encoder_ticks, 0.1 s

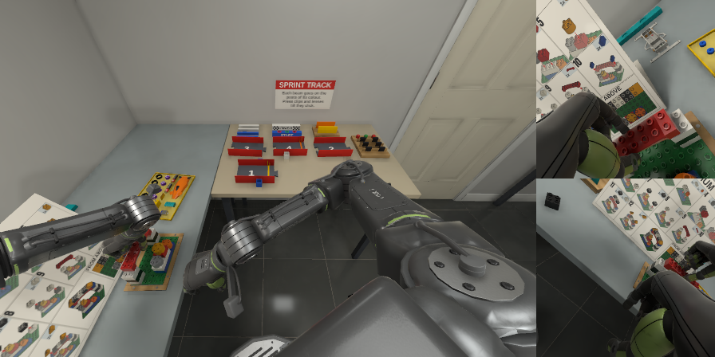R joints 63 35 -93 128 42 -57 33, 309 8 888, -1 -1 -100, 40 92 -1, 27, tips 15 18 125, 15 76 125, 7 44 74, -10 40 66, -21 39 59. L joints 86 19 -116 82 60 -88 135, 540 165 867, 1 2 -100, -47 -89 -2, 14, tips 15 -27 124, 15 -67 125, 7 -45 62, -10 -43 56, -22 -42 51. Torso joints 467. Base. Camera 94 -41 1439, 62 -36 -70, -50 -87 0
2763,2447,986,3502,2524,1400,2424,27,15,18,125,15,76,125,7,44,74,-10,40,66,-21,39,59,3030,2259,728,2985,2736,1046,3581,14,15,-27,124,15,-67,125,7,-45,62,-10,-43,56,-22,-42,51,467,0,0,2048

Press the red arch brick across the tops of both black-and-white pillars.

2763,2447,986,3502,2525,1400,2424,27,15,18,125,15,76,125,7,44,73,-10,40,66,-21,39,59,3028,2257,727,2983,2737,1047,3581,0,16,-27,124,15,-66,125,7,-45,62,-10,-44,56,-22,-42,51,467,0,0,2048
